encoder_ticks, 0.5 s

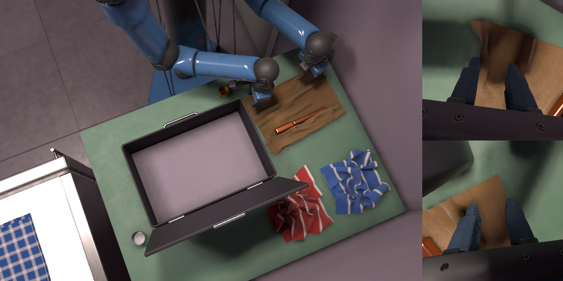R joints -55 7 97 -3 -107 -29, 310 100 35, 1 -7 -100, -99 11 -2, 36. L joints 20 -21 124 -7 -101 -97, 290 318 36, 0 12 -99, 97 25 3, 36. Torso joints 687. Base. Camera 674 -210 1339, -21 8 -97, 37 93 0
1417,2133,3148,2016,832,1720,36,2274,1812,3463,1974,896,949,36,687,0,0,2048

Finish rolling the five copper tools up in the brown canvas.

1412,2118,3119,2022,879,1735,36,2280,1792,3428,1972,952,953,36,687,0,0,2048
